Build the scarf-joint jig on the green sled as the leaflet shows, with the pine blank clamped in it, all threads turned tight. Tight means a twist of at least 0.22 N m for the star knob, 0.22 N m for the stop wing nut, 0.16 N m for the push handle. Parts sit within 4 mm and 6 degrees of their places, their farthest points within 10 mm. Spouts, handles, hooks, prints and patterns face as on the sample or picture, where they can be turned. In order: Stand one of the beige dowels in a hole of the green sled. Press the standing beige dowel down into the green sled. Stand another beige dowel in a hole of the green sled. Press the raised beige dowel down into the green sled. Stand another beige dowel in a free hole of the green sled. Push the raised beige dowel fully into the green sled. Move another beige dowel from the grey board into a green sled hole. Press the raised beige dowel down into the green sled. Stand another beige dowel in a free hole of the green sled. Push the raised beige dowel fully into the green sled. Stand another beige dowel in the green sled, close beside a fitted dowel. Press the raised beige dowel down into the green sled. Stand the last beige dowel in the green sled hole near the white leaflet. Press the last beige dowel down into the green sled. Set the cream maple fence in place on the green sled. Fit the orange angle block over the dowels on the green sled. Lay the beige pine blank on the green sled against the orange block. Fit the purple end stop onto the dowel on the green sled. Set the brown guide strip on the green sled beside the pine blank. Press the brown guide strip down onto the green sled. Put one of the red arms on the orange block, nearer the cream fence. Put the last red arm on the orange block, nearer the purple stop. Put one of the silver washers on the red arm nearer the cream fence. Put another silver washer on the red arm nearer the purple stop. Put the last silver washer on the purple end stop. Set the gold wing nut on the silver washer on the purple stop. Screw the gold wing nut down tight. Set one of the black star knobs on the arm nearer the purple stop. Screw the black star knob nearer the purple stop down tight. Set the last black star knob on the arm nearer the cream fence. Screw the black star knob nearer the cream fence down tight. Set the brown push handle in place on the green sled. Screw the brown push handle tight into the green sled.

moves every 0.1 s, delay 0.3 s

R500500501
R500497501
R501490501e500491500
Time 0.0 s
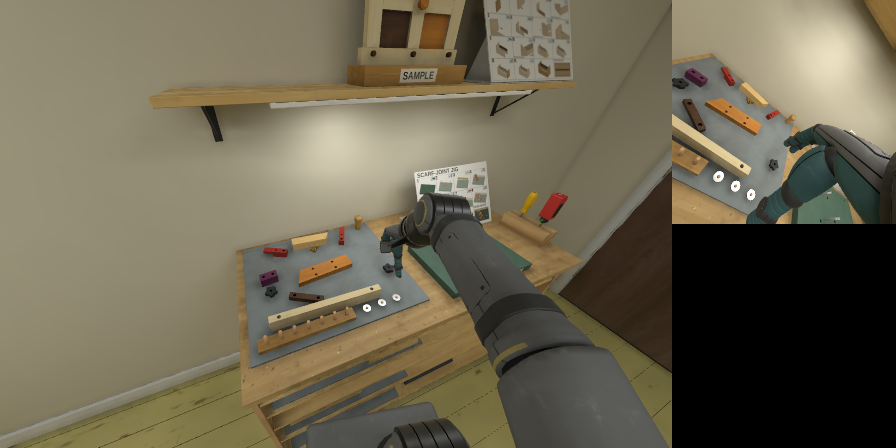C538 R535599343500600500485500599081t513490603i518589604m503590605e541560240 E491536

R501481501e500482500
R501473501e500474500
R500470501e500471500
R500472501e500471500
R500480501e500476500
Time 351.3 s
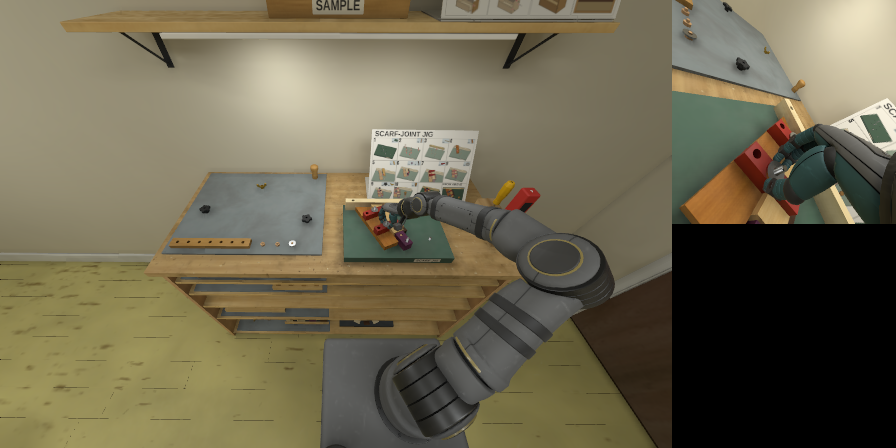C551 R548654378500600505451496587020t514521604i520554605m505553605e584577286 E500549

Rt500498500i500503500m500503500
Rt500495500i500506500m500507500
Rt500494500i500508500m500509500
Rt500496500
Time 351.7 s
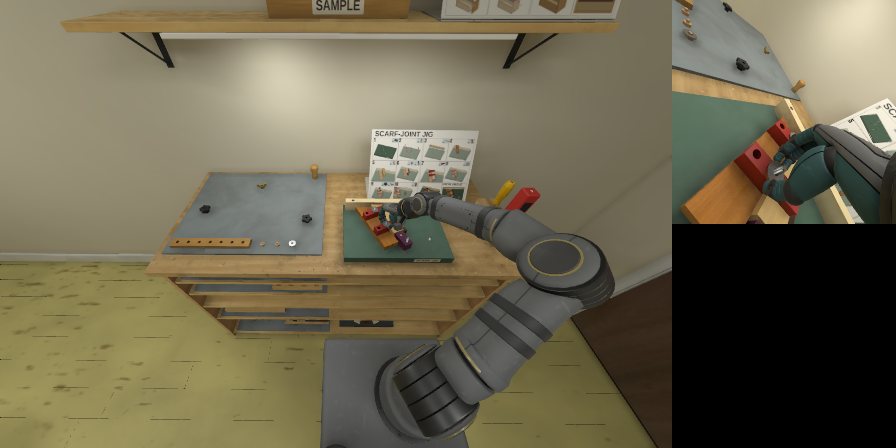C551 R548654378500600505451496587024t513519605i520556605m505555605e584577286 E500549

Ri500504500
hold
hold
hold
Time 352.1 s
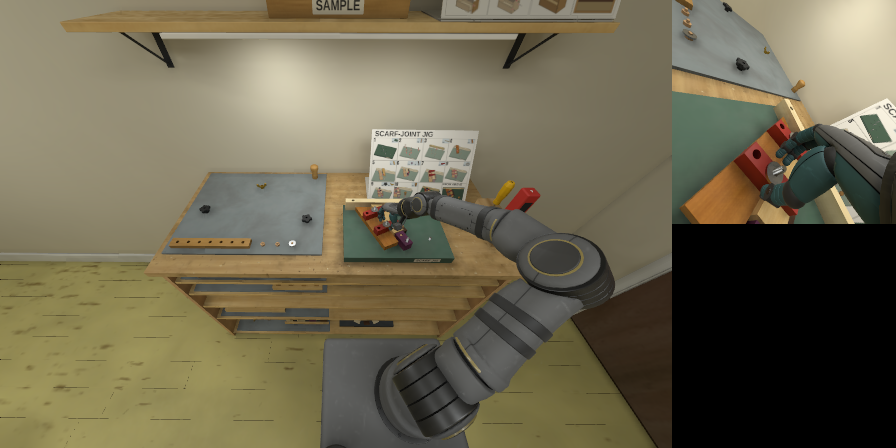C551 R548654378500600505451496587037t513514605i520563605m505564606e584577286 E500549

R500498500
R500496500
R498489500
R493482500
R476479498
R457480495
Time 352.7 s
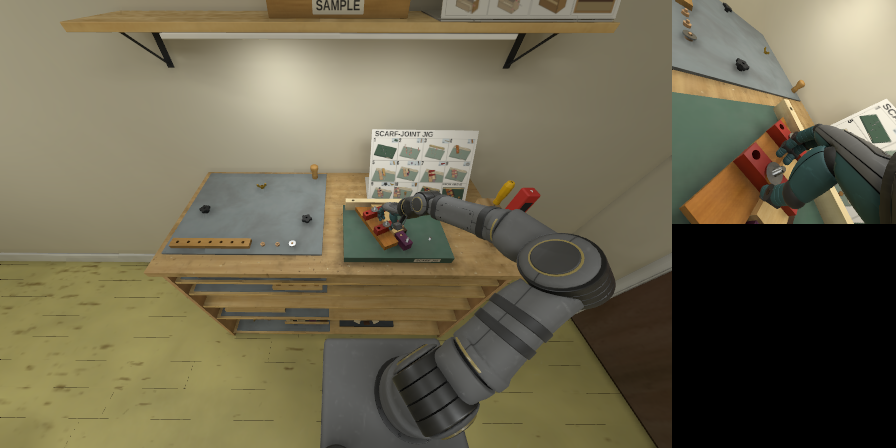C551 R548653378500600505451496587038t513514605i520564605m505564606e584577286 E500549

R440486493499500500500
R433491492e461479510
R430496492498500500500
R430498492
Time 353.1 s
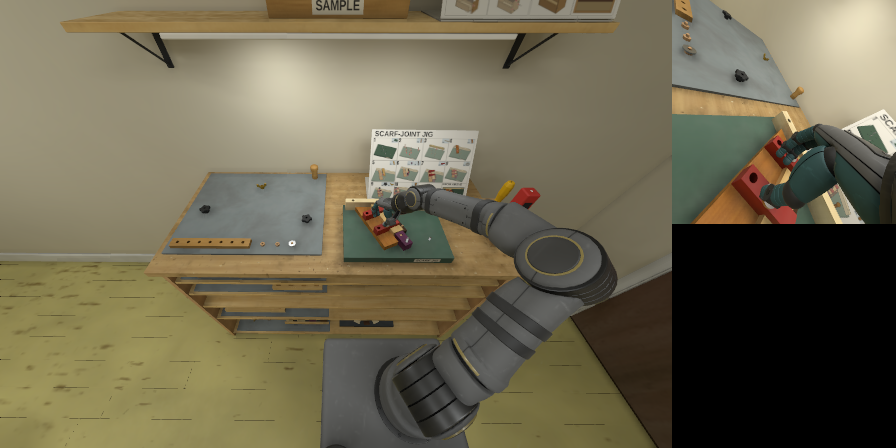C551 R540647377500600505451496587038t513514605i520564605m505564606e580573285 E500549

R429499491
R429499491499500500500
R429499491
R429499492499500500500
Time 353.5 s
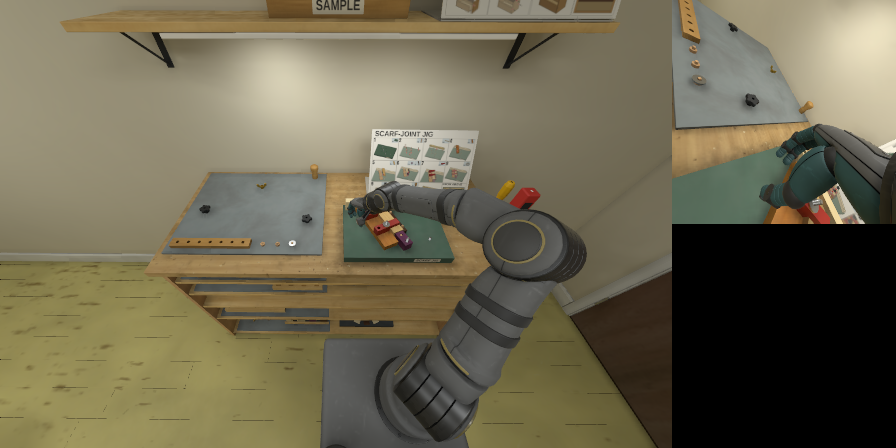C551 R518646375500600503451498587038t513514605i520564605m505564606e568566289 E500549

R430499492
R430500492499500500500
R430504491e461509515
R432511491499500500500e461514517
